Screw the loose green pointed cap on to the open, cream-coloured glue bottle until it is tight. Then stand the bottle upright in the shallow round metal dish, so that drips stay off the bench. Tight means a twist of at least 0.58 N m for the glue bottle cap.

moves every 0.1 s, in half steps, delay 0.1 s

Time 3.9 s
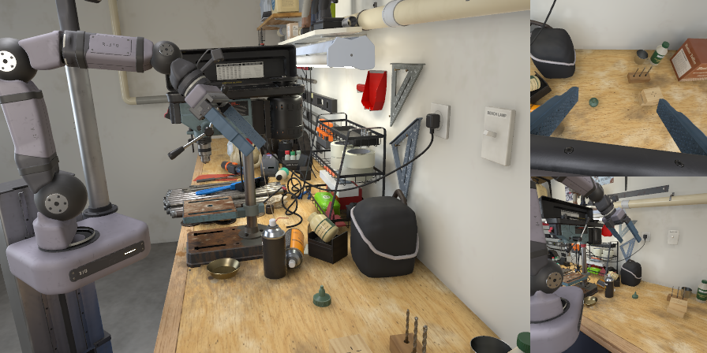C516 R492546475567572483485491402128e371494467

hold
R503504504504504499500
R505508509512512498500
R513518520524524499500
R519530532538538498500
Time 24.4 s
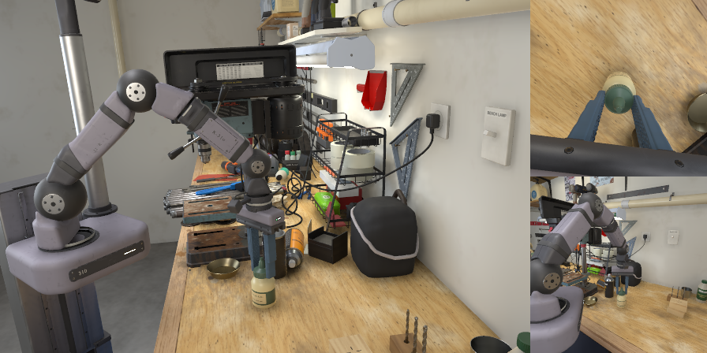C516 R491629486501600500439501579043e430512477

R492516501500612502500
R494516503500614502500
R496516503500614500500
R497516505500614500500
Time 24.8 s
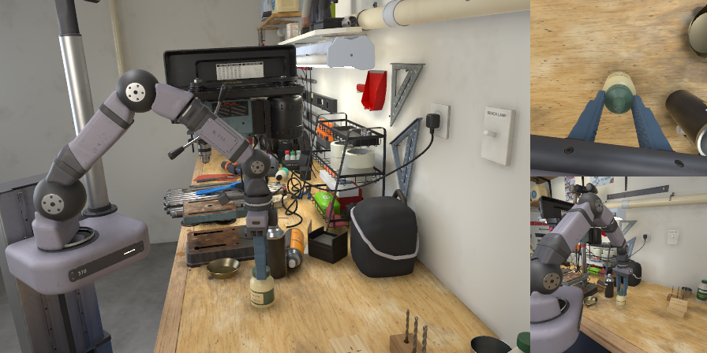C516 R490629485500600499518501598043e430512477

R499516504502614500500
R499516504502614500500
R500516502500614500500
R503516504500612500500
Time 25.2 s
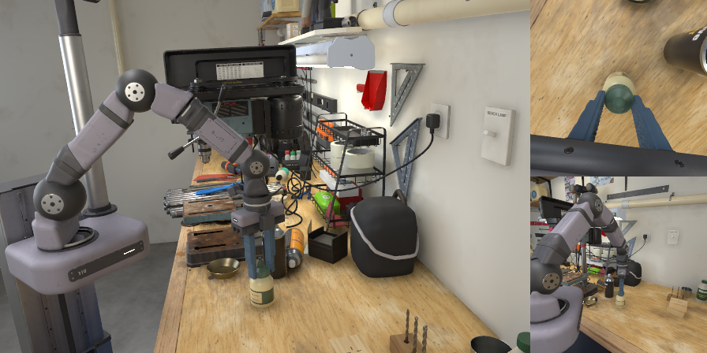C516 R490629485500600500590500544043e430512477

R503516504500612500500
R502516502500614500500
R502516500498614500500
R502516500498614500500
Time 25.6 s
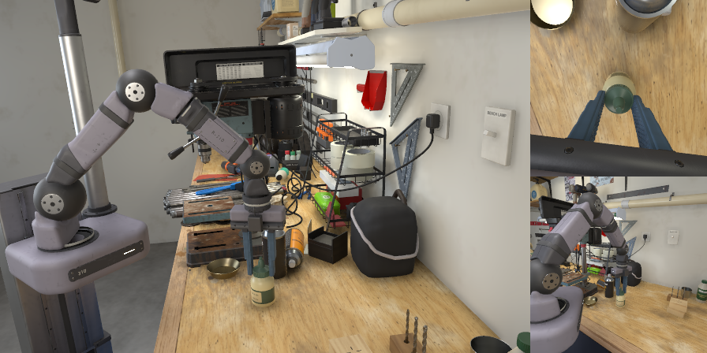C516 R490629486500600500596500472043e430512477

R504516499500614500500
R504516499498606498500
R502516498498568500500
hold
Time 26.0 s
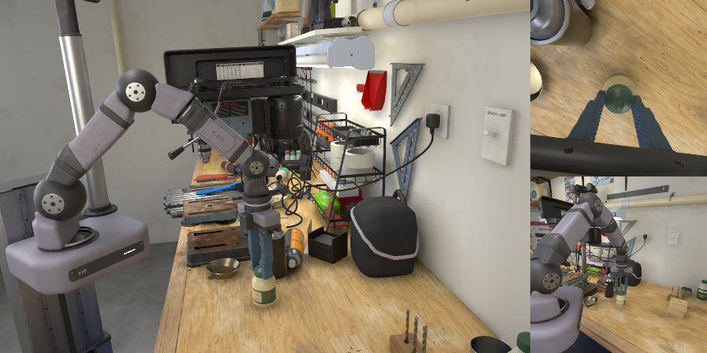C516 R490630486500600500550500413043e430512477

hold
hold
R498502500500498500500
R493488505504494501500
R478474513512480500500
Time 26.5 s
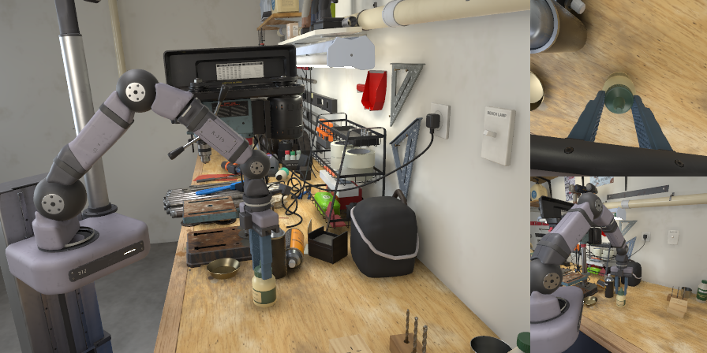C516 R490629486500600501547500412043e429511477

R461464522520464497500
R444466530528448496500
R434470536534438495500
R431476538535432491500
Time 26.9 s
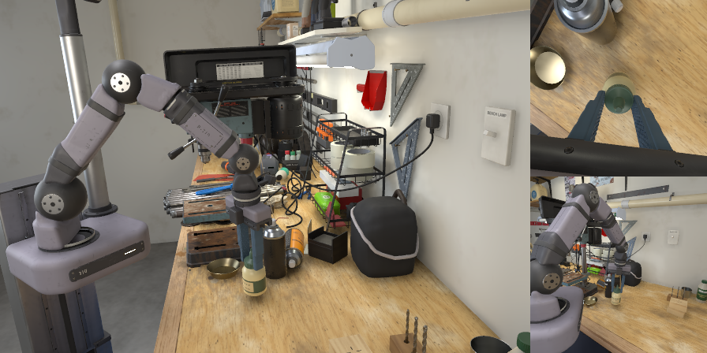C516 R480623492500599517571512431043e420504473

R429482539536432487500
R427486539536432485500
R427490539536432481500
R429496541535432475500
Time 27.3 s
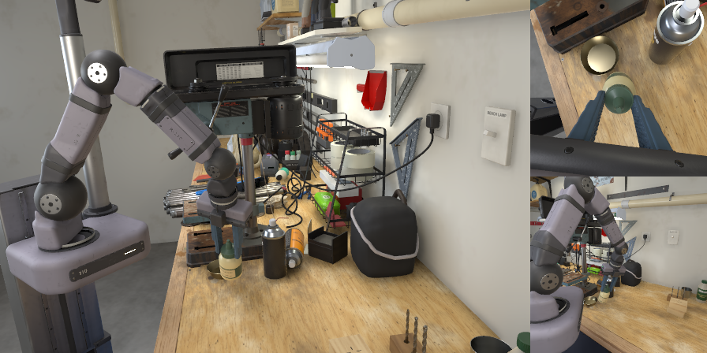C516 R467620499496592539594516471043e415501470

R429504541536432469500
R432512544534436467500
R438522547530444469500
R450528548525456474500
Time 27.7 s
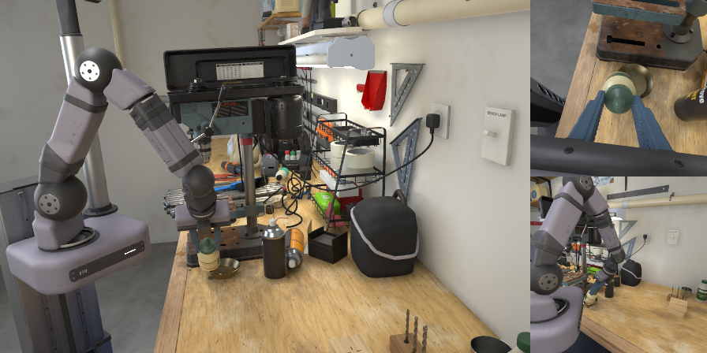C516 R452621508491581558598495522043e414501468

R466530543516472482500
R481526535508484489500
R489518524
R496510513502498500500
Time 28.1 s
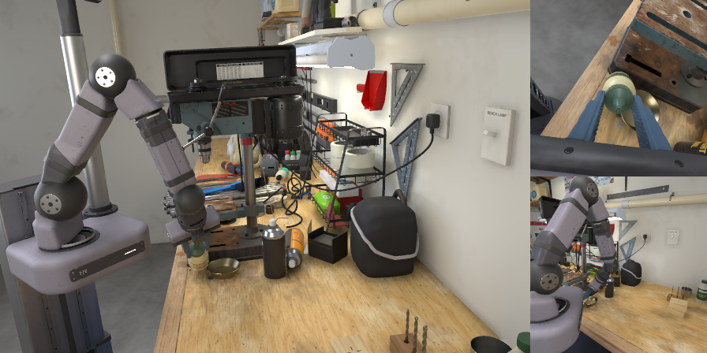C516 R443628518488575565588477542043e421505471

R499502504
hold
hold
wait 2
R496500499502500500500
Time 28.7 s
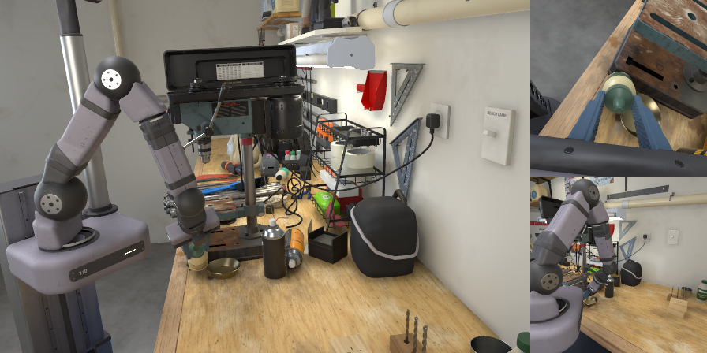C516 R443628519488575565588477542043e421505471

R494502499
R496504499
R500506500
R502508500
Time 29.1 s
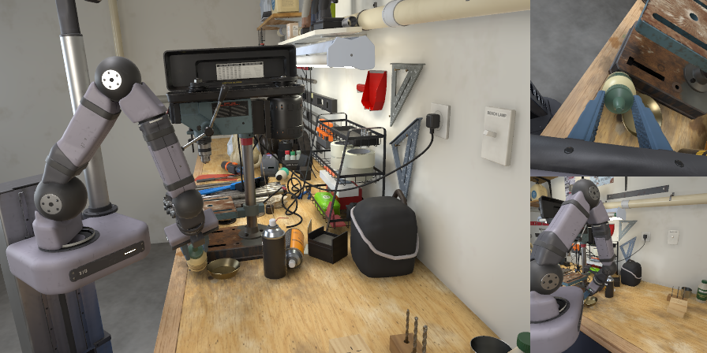C516 R442629519488575565588477542043e422505471

R500508500
R500508500
R500508500
R500508500
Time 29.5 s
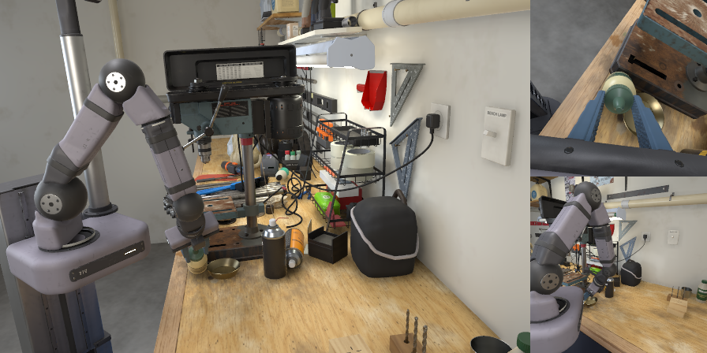C516 R442631519488575566588477542043e424507471

R500498500
hold
hold
hold
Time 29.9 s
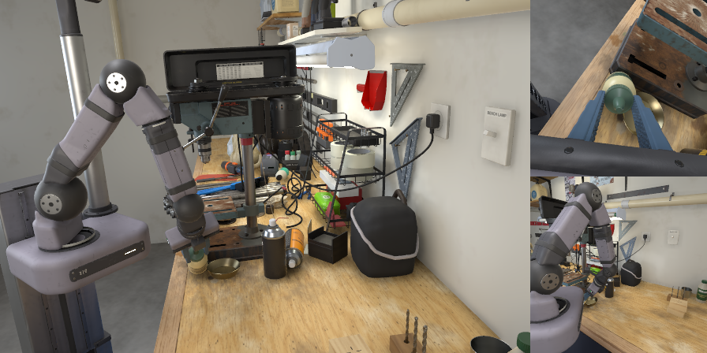C516 R443631519488575565588477542043e424507471

hold
hold
R499500506
R496502515
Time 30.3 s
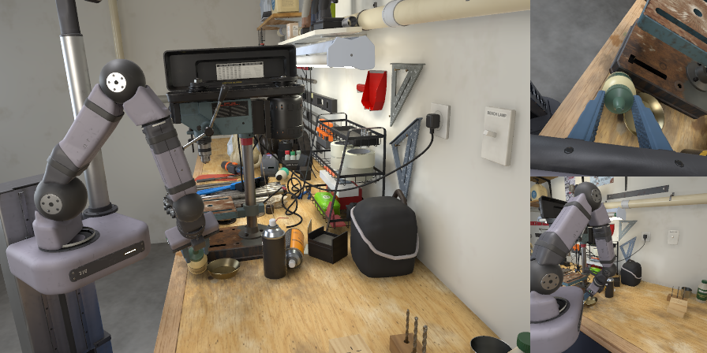C516 R443631519488575565588477542043e424507471

R496506515
R496510515
R495516521
R496520525
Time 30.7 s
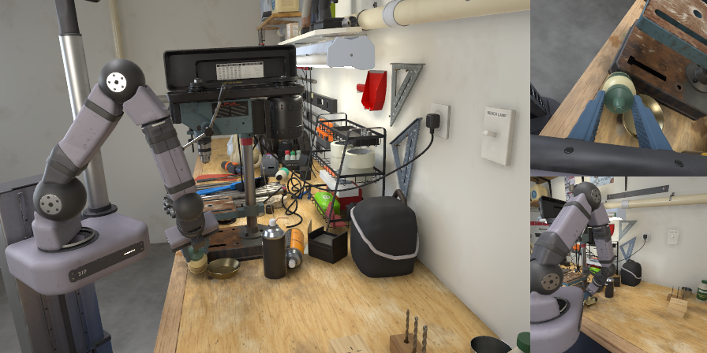C516 R442631520488575565588477542043e424506472

hold
R494520525
hold
hold
R494522525497512510500
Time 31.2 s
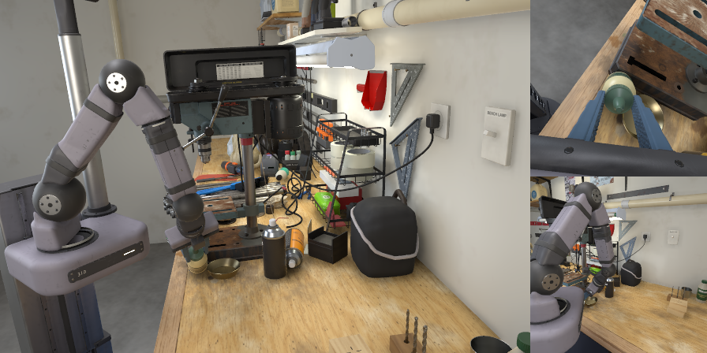C516 R442631520488574566588477542043e424507473

R494522527497522521500
R494524527496528527500
R494524527494530529500
R494524527494530529500
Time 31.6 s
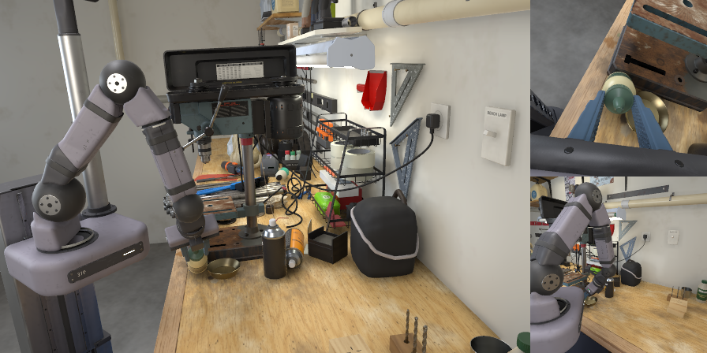C516 R442631520488574566594487531043e424507472

R492524527494530527500
R492524529495526523500
R492522529496518517500
R492522527496512513500
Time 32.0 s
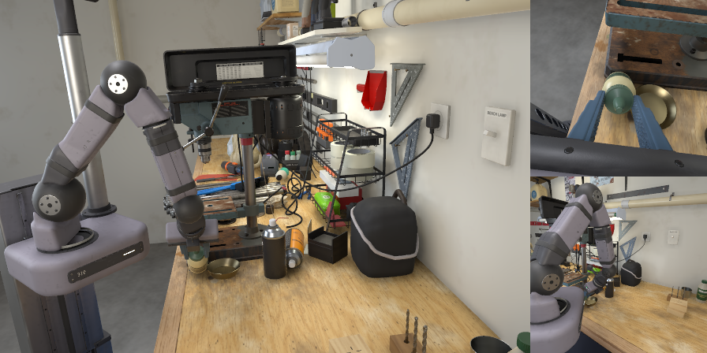C516 R443631520488574567599504513044e425507472

R492522527496512513500
R492522529496514515500
R492522529496512513500
R492524527496512513500
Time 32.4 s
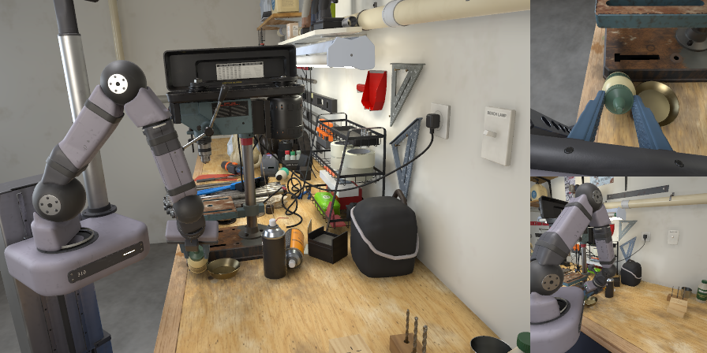C516 R443631520488574567599510506043e425507472

R492524527498512512500
R492524527498512512500
R492522527496510513500
R492522527496510513500
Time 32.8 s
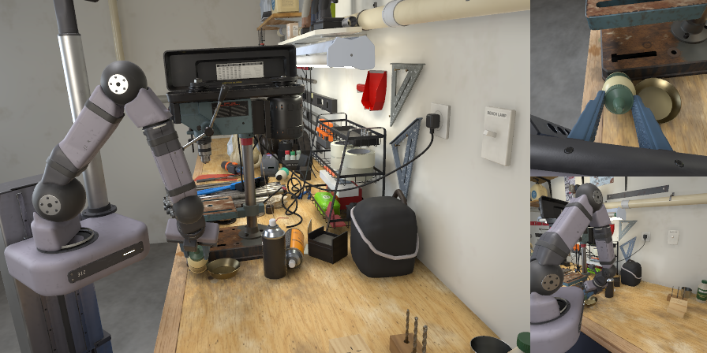C516 R443631520489573567599516499043e425507472

R490522528496512513500
R490524528495522521500
R501500508500496498500
R503500508
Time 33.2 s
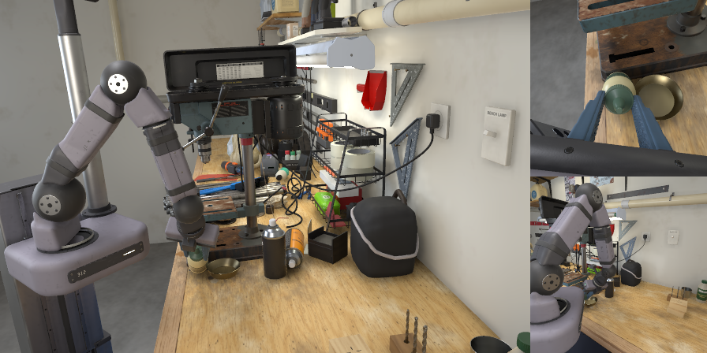C516 R442631521489574567597524491044e425507472

hold
hold
hold
hold
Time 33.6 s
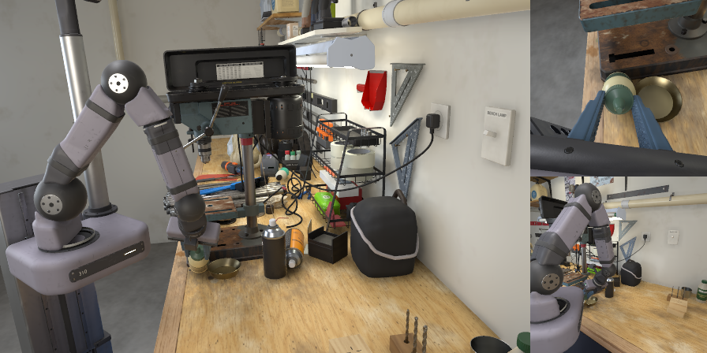C516 R443631521488574566598519496043e424507472

R497496505
R496490503
R498476498500500500500
R502466498498500500500
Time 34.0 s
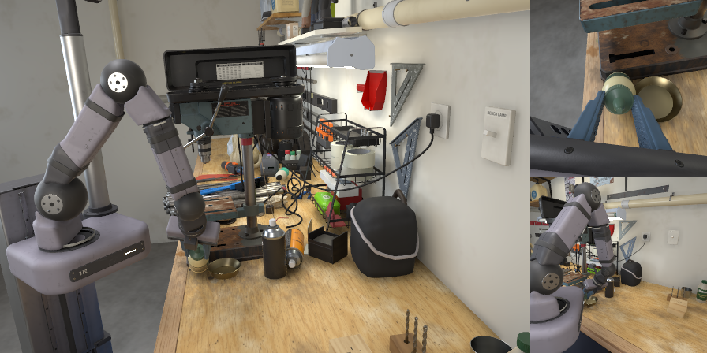C516 R443631521488575565598519496043e423506472

R512462496488498502500
R520460499478498501500
R531466506469500496500
R538476513463500493500
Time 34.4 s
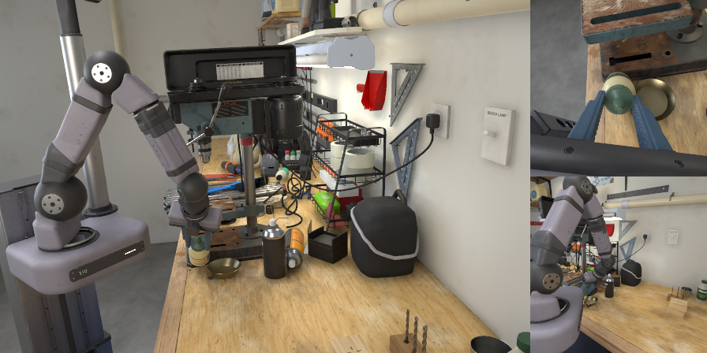C516 R445623520487581558598519495043e414501474

R545486516456500492500
R549494515456502490500
R547500515460502490500
R538504513466500491500
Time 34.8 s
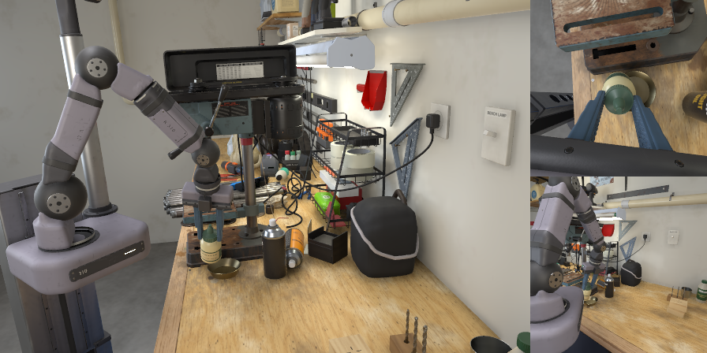C516 R454620523492595529599511491043e409499481

R525506506477500493500
R517506504487500496500
R506502501493500497500
hold
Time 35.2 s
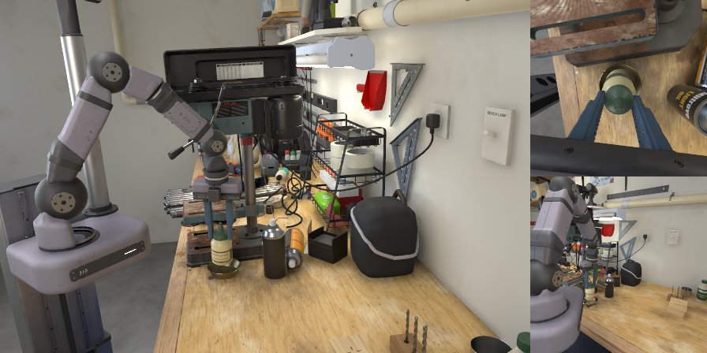C516 R460621526497599510599504490043e411502488

hold
hold
hold
hold
R500504500
